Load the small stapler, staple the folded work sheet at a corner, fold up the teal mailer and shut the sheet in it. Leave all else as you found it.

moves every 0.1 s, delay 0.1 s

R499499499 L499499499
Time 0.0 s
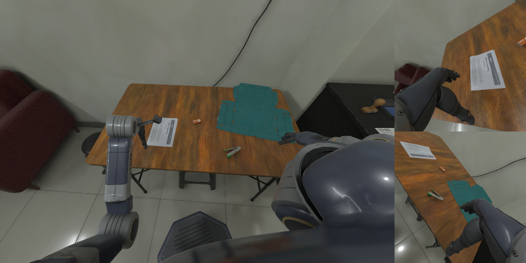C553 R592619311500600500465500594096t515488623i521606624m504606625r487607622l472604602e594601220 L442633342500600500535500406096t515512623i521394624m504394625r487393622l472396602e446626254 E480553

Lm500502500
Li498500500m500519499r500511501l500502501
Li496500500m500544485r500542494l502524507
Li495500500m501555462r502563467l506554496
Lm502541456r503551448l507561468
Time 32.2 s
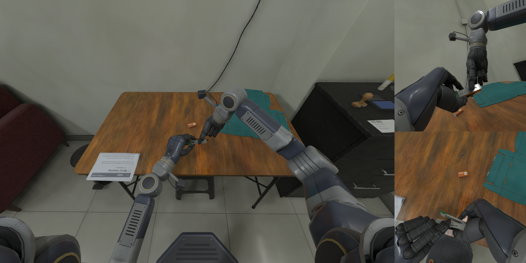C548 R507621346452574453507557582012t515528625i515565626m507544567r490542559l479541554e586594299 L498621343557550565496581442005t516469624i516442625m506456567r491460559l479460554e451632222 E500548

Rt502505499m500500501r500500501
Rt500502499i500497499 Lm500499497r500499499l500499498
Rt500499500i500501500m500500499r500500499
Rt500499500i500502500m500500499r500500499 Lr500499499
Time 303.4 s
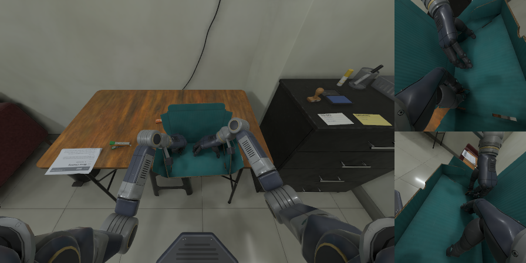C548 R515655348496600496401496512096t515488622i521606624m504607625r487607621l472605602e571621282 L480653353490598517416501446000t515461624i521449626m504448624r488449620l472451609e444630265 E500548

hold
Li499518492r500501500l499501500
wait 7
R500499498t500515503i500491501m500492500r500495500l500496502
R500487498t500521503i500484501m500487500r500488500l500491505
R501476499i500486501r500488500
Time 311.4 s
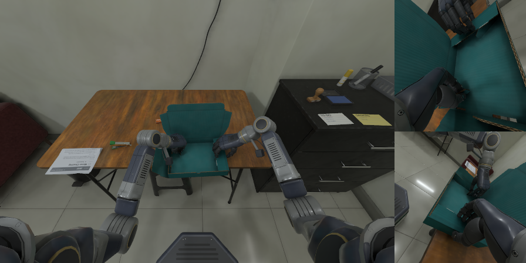C548 R534646343488599502401488503035t515522624i521574626m504569623r487572622l473574609e584621274 L480653353490598517416501446000t514461624i519449626m504448624r488448621l472451609e444630265 E500548

R502508499499500504500m500509506
R501505499499500504500t500501500m500510506
R499504499499500502500
Ri500502500m499508503
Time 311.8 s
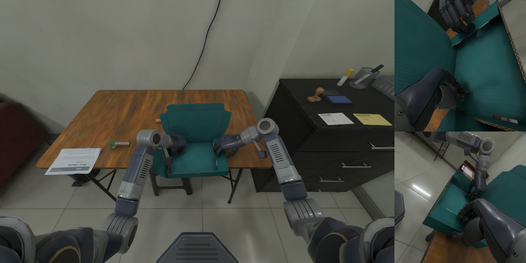C548 R534646342480598502402480504032t515522624i521567625m504571626r487572622l473574609e583622273 L479653353490598516416501446000t515461624i519448626m504449624r488449621l472451609e443630264 E500548

Ri500504500m499506502 Li500519491r499500500
hold
L498505498499501500500
Rm500502501 L496504497499505500500
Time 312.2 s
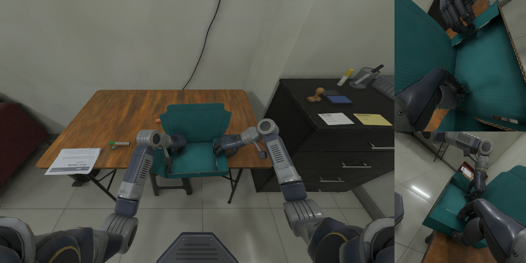C548 R534646342480598502402480504037t515522624i521570625m503578629r487572622l473574609e583622272 L479653353490598516416501446000t515461624i521449626m504449624r487448621l472451609e443630264 E500548

Rm501499500 L493503495499509500500
Rt501501500m501498499 L490501494500513500500i498520490r501503499l500501499
Ri500501501m501497499 L489500494500515500500
Rm500496499 L490499495500513500500
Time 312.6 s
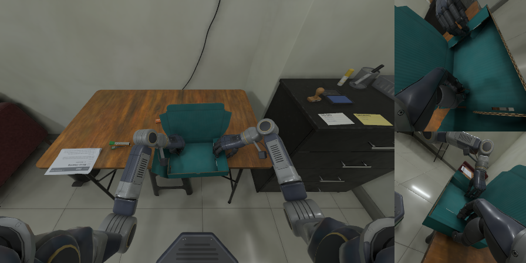C548 R534647342480598501402480504038t515522624i521570625m504578629r487572622l473574609e583622272 L477653351492598519409500459000t515461624i521449626m504449624r487449621l472451609e442630264 E500548

Rm500496498 L492498496500510500500
Ri500502501m500495498 L495499498500506500500
Rt500502500m500494498
Ri500503501m500492497 L499500499
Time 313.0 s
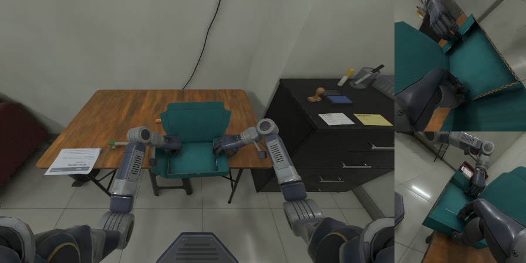C548 R534646342480598501402480503038t515521624i521570626m504578628r487572622l473574609e583622272 L474652350494598520404500471000t515461624i522449626m504448624r487448621l472451608e441629266 E500548

Rm500491496
Rt501503500m500490496 Lt503475489i498517492m501505497l501501500
Rt501504499i499501499m500490496 Lt501488496i499509497m500502499r500502499l501500500
Lt500501500i501500500m499500500r500500499l500499500
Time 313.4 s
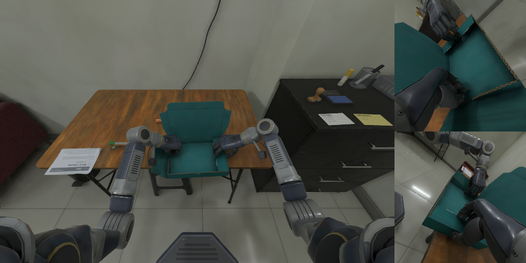C548 R534647342480598501402480503036t515521625i521572626m504571624r487572622l473574609e583622272 L474652350494598520404500471000t515461624i520449626m504448624r487448621l472451609e441629266 E500548

Ri500500499 Lt500502500i502499500m500499500r500498500
Rt501504500i501499500m501495499 Lt500502500i500497500m500497500r500497500l501499499
R501502499 Lt500502500i500499499m500495500r500495500l500496500
Rt501505500 Lt500507499i501485499m500491500r500490500l499485501
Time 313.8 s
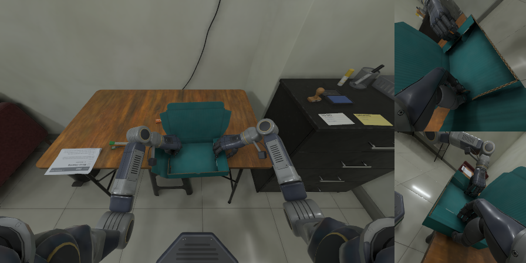C548 R534647342480598501402480503035t515521624i521572625m504569623r487572622l473574609e583622272 L474652350494598520404500471002t515465625i521449626m504446624r487446621l472450608e441629265 E500548

Rm500496500 Lt500516499i501476499m500488500r500484500l499477501
Rm500497501 Li499479499m500487501l500482501
Lt500508500i499489499m500490501r500491500l501491500
Rm500498501 Li499498500l501496500
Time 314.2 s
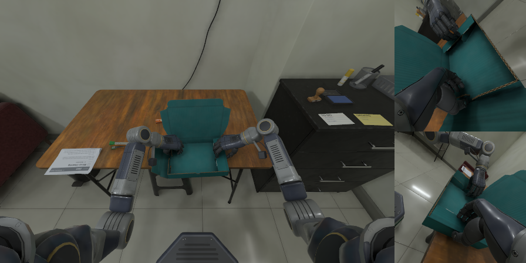C548 R534647342480598501402480503034t515522625i521572625m504569624r487572622l473574609e583622272 L474653350494598520404500471034t515479624i521428625m504432625r487430621l471429610e441629265 E500548

Rt500505499m500499501 Li500501500
Rm500500501 Lt500499500
hold
Rm499501501
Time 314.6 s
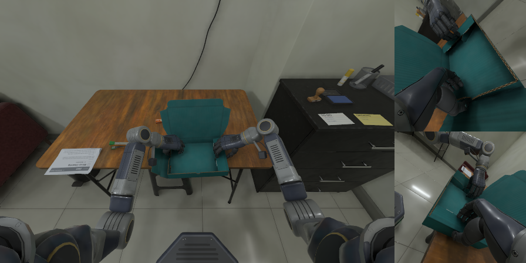C548 R534646342480598501402480503033t515522624i521572625m504569624r487572622l473574609e583622272 L474652350494598520404500471036t515479624i521429625m504429625r487428621l472426609e441629265 E500548

Rm499501502
Ll501500500
Rm500502502
Rt501505499
Rm500503502
hold
Rm500504502
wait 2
Rt501503500m499504502 L499489498
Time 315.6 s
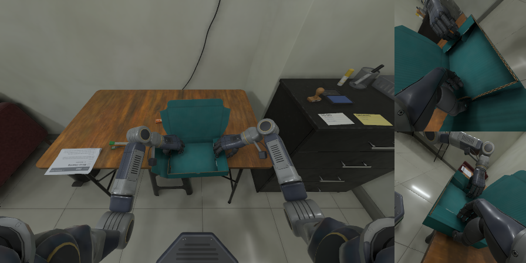C548 R534646342480598502402480503033t515523624i521572625m504570625r487572622l473574609e583622272 L474652350494598520404500471036t515479624i521429625m504429625r487428621l473426609e441629266 E500548

L499478498
Rm499504502 L500474499
Rm500504502 L499475499
Rm500505502 L494476498499501499500t500499500
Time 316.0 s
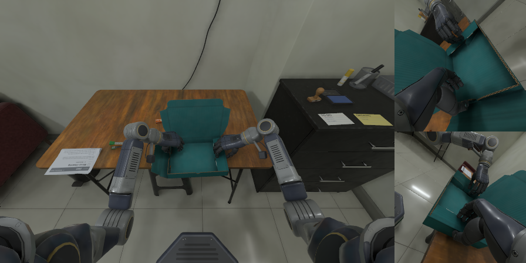C548 R534646342480598501402480503033t515523624i521572625m504571625r487572622l473574609e583622272 L474644350494598520404500471035t515479624i521429625m504429625r487428621l473426609e440628269 E500548

L487477495498502497500
Rt501502499 L477482492497503496500t500499500
L470488489496504495500
Rt501501499 L467490489495504495500e485495503
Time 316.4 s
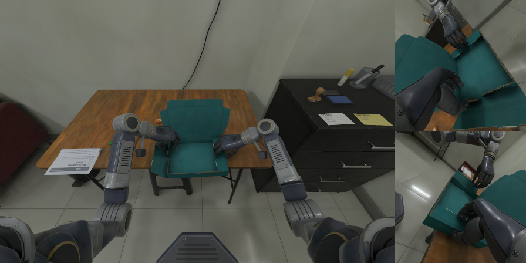C548 R534646342480598501402480504033t515524624i521572625m504572626r487572622l473574609e583622272 L467635347499599517403504474035t515478624i521429625m504429625r487428621l473426609e436626272 E500548

Rm500503501 L468491489495505495500
Rt500501500 L468491489496505495500
L468490488496504494500
L468490488496504494500e480492503
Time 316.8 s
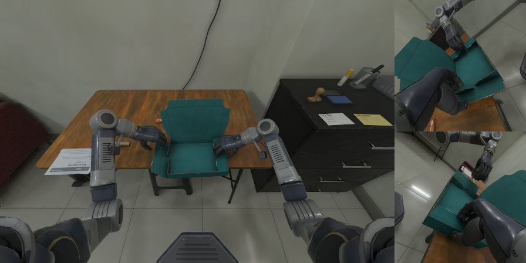C548 R534647342480598501402480504034t515523624i521572625m504572625r487572622l473574609e583622272 L453631342509599510402510481034t515478624i521429625m504429625r487428621l473426609e430624273 E500548

L469492489496504495500e474490501
Rm500502501 L473498490496504496500e476491498
L479504492497503497500e482494496
L489504495498502498500e490497497
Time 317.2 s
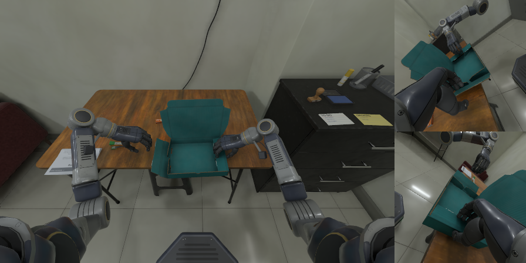C548 R534647342480598501402480504035t515523624i521572625m504573625r487572622l473574609e583622272 L441629337517599504402517486034t515478624i521429625m504429625r487428621l473426609e421620272 E500548

Rt500501500m500501501
L500500500
Rt500501501
L500501500
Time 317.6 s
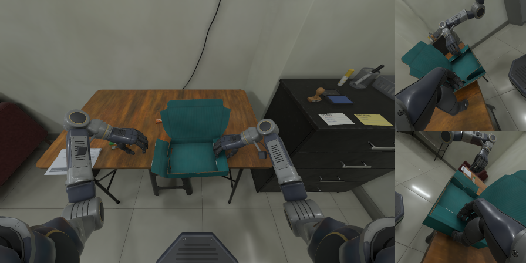C548 R534647342480598501402480504035t515522624i521572625m504572625r487572622l473574609e583622272 L439629337518598502403518487034t515478624i521429625m504429625r487428621l473426609e420620272 E500548

Rm500500501 L501510500e499502495
L502521499e497503490
L502525499
Rt500501499 L502525500
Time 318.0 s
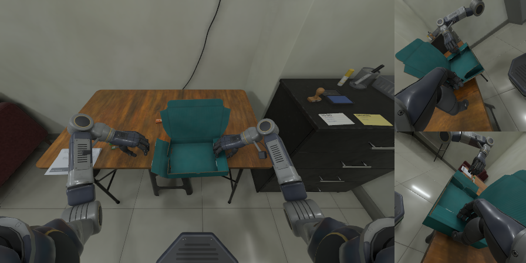C548 R534647342480598501402480504035t515522625i521572625m504572626r487572622l473574609e583622272 L439637337518598502402518487034t515478624i521429625m504429625r487428621l473426609e420622269 E500548

L502524500
Rt500502499 L502522499
L501513499
hold
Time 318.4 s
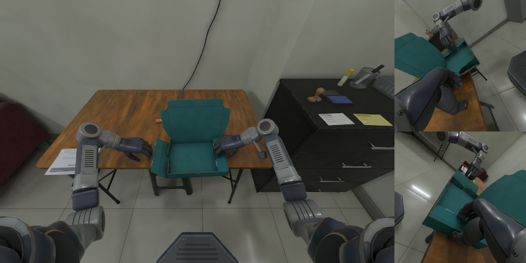C548 R534647342480598501402480504035t515522624i521572625m504572626r487572622l473574609e583622272 L440646337518598502403518487034t515478624i521429625m504429625r487428621l473426609e421623267 E500548

Rm500500501 L500500500
hold
Rm500499500 L502499500
L510496500
L519492500
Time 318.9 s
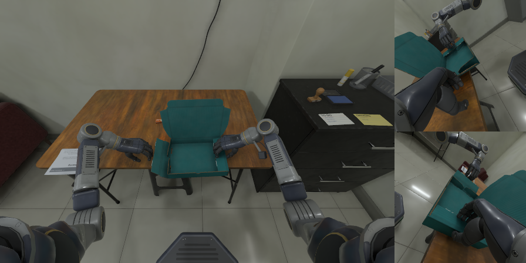C548 R534647342480598501402480504035t515522624i521572625m504572625r487572622l473574609e583622272 L441646337518598502403518487034t515478624i521429625m504429625r487428621l473426609e422623266 E500548

L522489500
L522488500
L521488500
Rt500503499 L520488500
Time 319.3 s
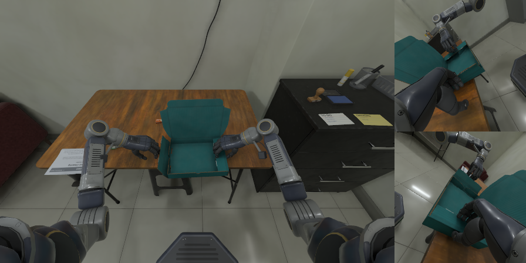C548 R534647342480598501402480504035t515522624i521572625m504572625r487572622l473574609e583622272 L451641337518598502402518487034t515478624i521429625m504430625r487428621l473426609e425624268 E500548

L521489500
L522492500m500498501
Rt500503500m501499501 L520495500
L517497500
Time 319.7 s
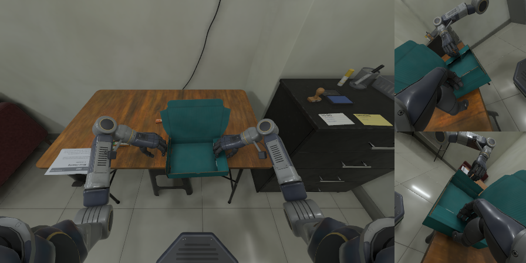C548 R534647342480598501402480504035t515522624i521572625m504572625r487572622l473574609e583622272 L460637338517598502402518487034t515478624i521429625m504429625r487428621l473426609e427624269 E500548

L515500500
L515503500500500499500m500497500
L515506500500500498500
L514507500501500497500
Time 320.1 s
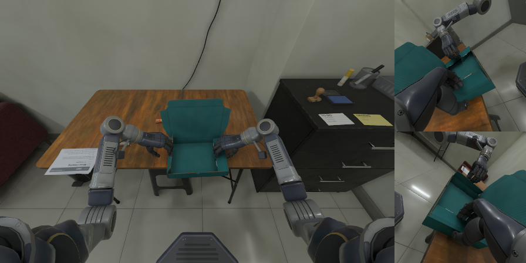C548 R534647342480598502402480504035t515522624i521572625m504572626r487572622l473574609e583622272 L466638338519598502403519486033t515478624i521430625m504431625r487428621l473426609e428625269 E500548

Rm500498500 L512509500501500496500i500498501m501495501
L511512500
L509514500i500495502m500495502
L508515500500500501500i500493502
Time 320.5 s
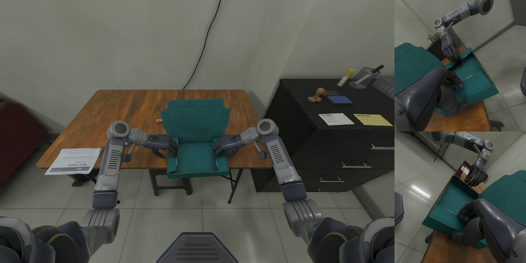C548 R534647342480598502402480504035t515522624i521572625m504572626r487572622l473574609e583622272 L471642339523597503404523486033t515478624i521433625m505428625r487428621l473426609e431627267 E500548

L506515499500500503500i500493501
L503515499499500506500m500499500
L500515499498500510500i500499500
L498515500498500513500i500502499m500500501
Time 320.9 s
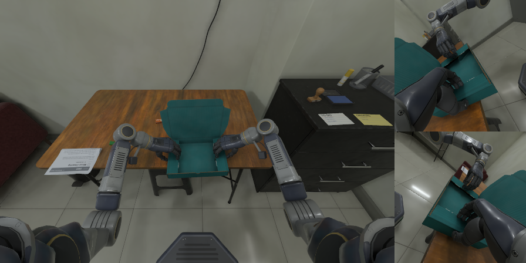C548 R534647342480598502402480504035t515522624i521572625m504572626r487572622l473574609e583622272 L472648339517599502402517486037t515478624i521426626m504426626r487428621l473426609e432627266 E500548

L498514500499500513500t500497500i500504499m500501500r500505500l500505500e495497506
Rm500498499 L498512500498500512500t501493499i500505499m500503499e495497506
L497511500499502509500m500504499r500502500
L497511501499503505500t500502501i500499501m500502500r500498500l500496500
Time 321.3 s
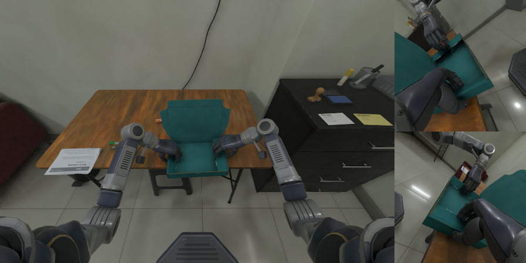C548 R534647342480598501402480504035t515522624i521572625m504572625r487572622l473574609e583622272 L471653339499600500401499488029t516473624i521431625m504428625r487431621l473431609e431626269 E500548

Rm500497500 L497508501499502502500t499505501r501497500
hold
Lt500502500i500498500
Rm501496500
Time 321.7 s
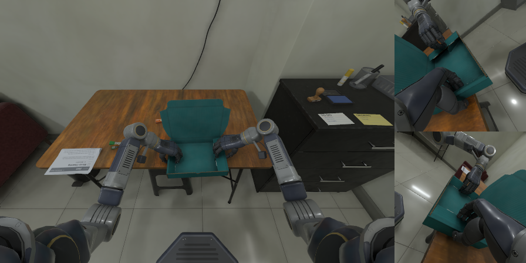C548 R534647342480598501402480504035t515522624i521572625m504572625r487572622l473574609e583622272 L471654339498600500401498490034t515478624i521429625m504428625r488428621l473426609e430625270 E500548

Lt500495500i500499500r500504500l500504500
Lt500494500
L497502499r499504500l500504500
Lt500495500r500499500l500505500
Lt500495500r500499500l500505500
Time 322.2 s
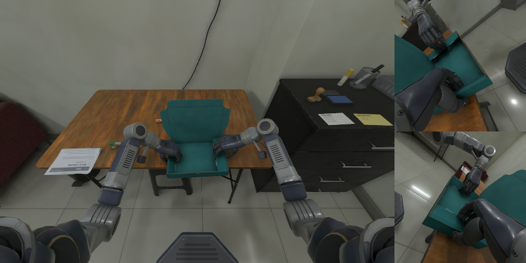C548 R534646342480598502402480504035t515522624i521572625m504572625r487572622l473574609e583622272 L471654339498600500401498490029t515473625i521429625m504428625r487430622l472431610e430625270 E500548

Lt500495499i500503500m500502500r500501500l500501500
Rm500496499 Lt502484494i500509498m500506498r500503499
Lt503474489i499515496m500509497r500505499
Lt503472488i499516495m500509497r500505499
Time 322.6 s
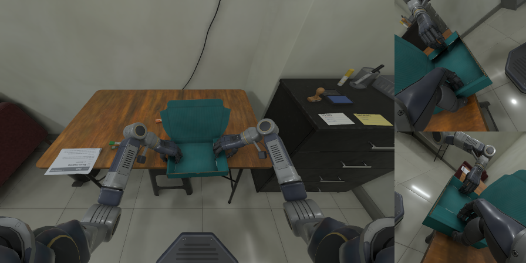C548 R534647342480598501402480504035t515522624i521572625m504572625r487572622l473574609e583622272 L471654339497600500401497490023t515469624i521431625m504430625r488431621l472432610e430625270 E500548

Lt503473489i499514496m500508498r500504499
Rm500496500 L499501500i500513497
Rt501504499 L498501500
hold
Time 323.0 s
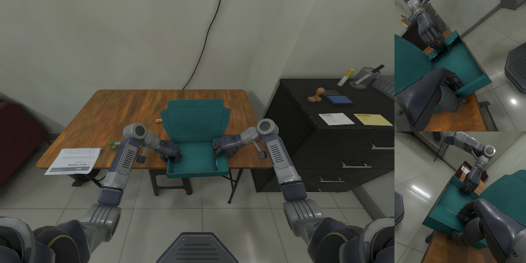C548 R534646342480598501402480504035t515522624i521572625m504571625r487572622l473574609e583622272 L471654339497600499401497490019t515467623i521434624m504432624r487432621l472432610e430625270 E500548

L498501499
hold
L498501499
hold
L497500499500500500500t503474490i500514496m500508498l500501500
L497500499501500498500
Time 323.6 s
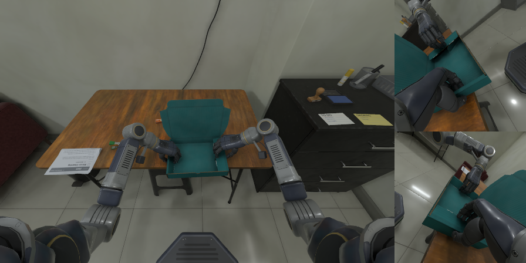C548 R534646342480598501402480503035t515522624i521572625m504572625r487572622l473574609e583622272 L470654339498600499401498490018t515466623i521433625m504432625r487432621l472432610e430626269 E500548

Rt500504500 L497500500501500497500i499515496l500502500
L498499500500500497500
L498499500500499498500
Rm500496499 L498499500501499497500t502476490i500516495m501510497r500504499
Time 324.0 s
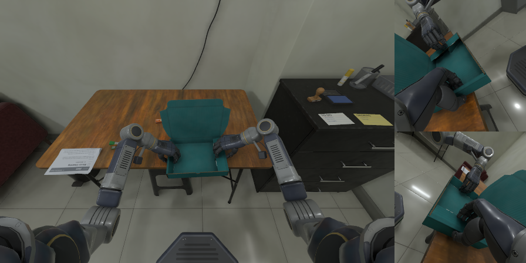C548 R534646342480598501402480503035t515522625i521572625m504572625r487572622l473574609e583622272 L470654339503600500401503490018t515465623i520433625m504431625r487432621l472434610e430626268 E500548

L498499499501500497500
L498499499500500497500
L498499499500500497500
hold
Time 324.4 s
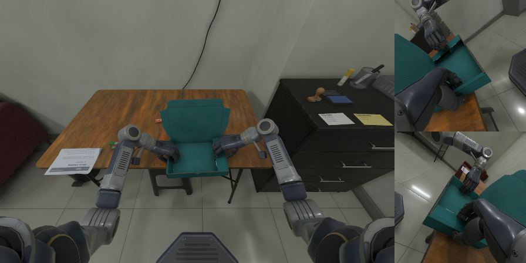C548 R534646342480598501402480503034t515522625i521572625m504572625r487572622l473574609e583622272 L469654339507600500401507490017t515464623i521433625m505431625r487432621l472434610e430626267 E500548

L499499499500499498500
Rm500495499 L499499500501499497500
L499499500501500497500
L499499499500500498500
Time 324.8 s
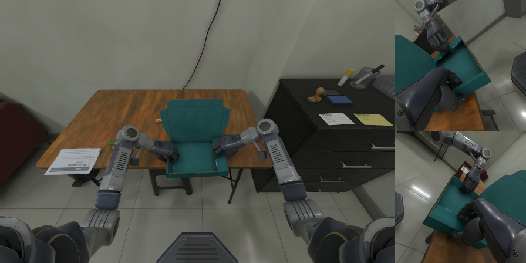C548 R534646342480598501402480503034t515522625i521572625m504572625r487572622l473574609e583622272 L469654339511599501401511490017t515464623i521433625m505431626r487432621l472434610e431627267 E500548

hold
hold
Rt501503499 L500499499500500502500
L501499500500500504500
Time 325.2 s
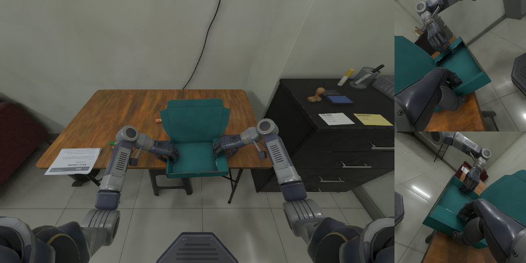C548 R533646342480598501402480503034t515522625i521572625m504572625r487572622l473574609e583622272 L469654339512599501401512490017t515464623i521433625m505431626r487432621l472434610e430627267 E500548

L501500500500499505500t502478491m500510496r501504499
L501500499500499505500
Rm501495500 L501500499499500505500
L501500499499500505500
